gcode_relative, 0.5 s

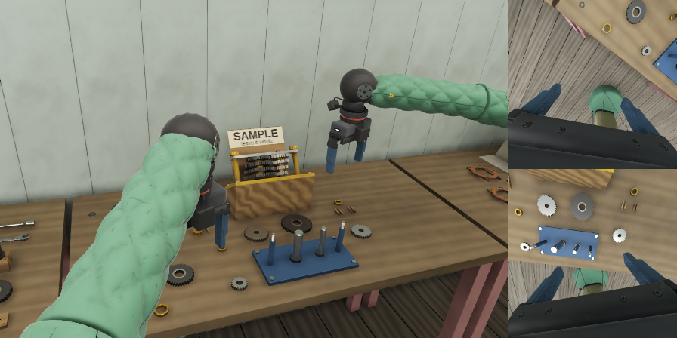R 714 -187 276, 0 0 -100, 0 -100 0, 110. L 614 361 300, 0 0 -100, 0 -100 0, 110. Base. Camera 131 666 768, 66 -59 -47, -65 -76 6

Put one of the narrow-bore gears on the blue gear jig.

T1 G91 G1 X1.6 Y1.7 Z-0.5
T2 G91 G1 X1.6 Y2.3 Z-1.9
M100 (base) 64.6 56.0 -8.0
